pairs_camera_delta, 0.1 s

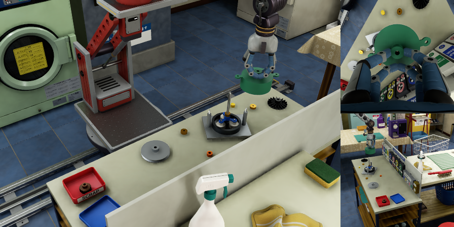R 298 -137 1267, 0 79 61, 98 11 -14, 22, tips 18 -18 146, 18 19 146, -18 6 141, -18 -4 141. Base. Camera 911, 0 -79 -61

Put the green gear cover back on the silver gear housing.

position x=-49 y=-5 z=-15 rotation rx=+0.2 ry=-0.1 rz=+0.2 grip=-15 thumb thumb_x=+0 thumb_y=+28 thumb_z=-14 index index_x=+0 index_y=-40 index_z=-22 middle middle_x=+0 middle_y=-24 middle_z=-15 ring ring_x=+0 ring_y=+23 ring_z=-14
